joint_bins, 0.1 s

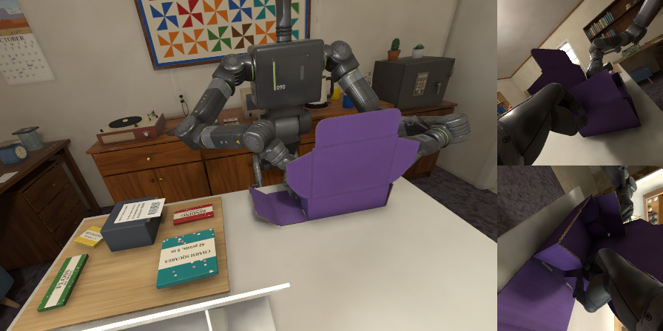R joints 50 38 -53 96 71 -58 -54, 525 -112 37, 42 -1 -91, 5 100 1, 0, tips 18 38 107, 19 51 108, 7 45 62, -10 43 56, -22 42 51. L joints 35 20 -6 74 94 -84 -64, 522 134 85, 5 -63 -78, -23 75 -62, 0, tips 15 -37 124, 16 -58 125, 6 -44 74, -10 -40 66, -21 -39 60. Torso joints 340. Base. Camera 1023 -313 458, -87 9 -49, 16 98 -10

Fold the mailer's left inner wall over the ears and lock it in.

128 128 128 128 128 128 128 0 128 128 128 128 128 128 128 128 128 128 128 128 128 128 128 130 130 128 125 129 125 123 3 128 128 128 128 128 128 128 128 128 128 128 128 128 128 128 128 128 128 128
